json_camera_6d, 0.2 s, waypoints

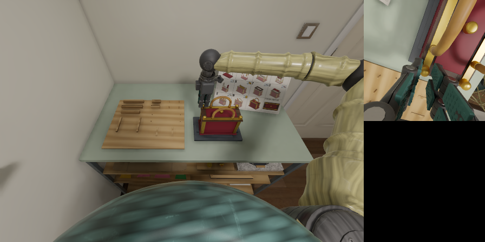R 112 -97 775, -1 63 78, 7 78 -63, 18. Base. Head -10 51. Camera 722, 0 -63 -78
{"arm": {"position": [0.112, -0.097, 0.775], "rotation": [0.998, -0.049, 0.047, 0.068, 0.778, -0.625], "gripper": 0.018}, "base": [0.000, 0.000, 0.000], "head": [-0.173, 0.889]}

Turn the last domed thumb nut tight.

{"arm": {"position": [0.112, -0.097, 0.775], "rotation": [0.874, -0.374, 0.312, 0.487, 0.681, -0.548], "gripper": 0.018}, "base": [0.000, 0.000, 0.000], "head": [-0.173, 0.889]}
